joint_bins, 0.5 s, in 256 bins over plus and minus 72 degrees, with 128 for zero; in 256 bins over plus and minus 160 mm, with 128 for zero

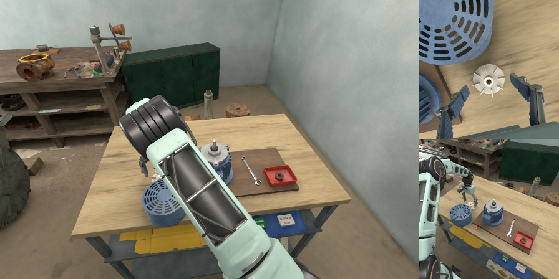R joints -39 58 -21 70 21 56 15, 582 278 46, 0 -1 -100, 1 100 -1, 109. Torso joints 384. Base. Head -7 40. Camera 4 125 709, 76 -9 -65, -11 -99 0

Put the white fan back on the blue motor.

129 133 129 127 129 124 128 201 128 128 128 128 128 128
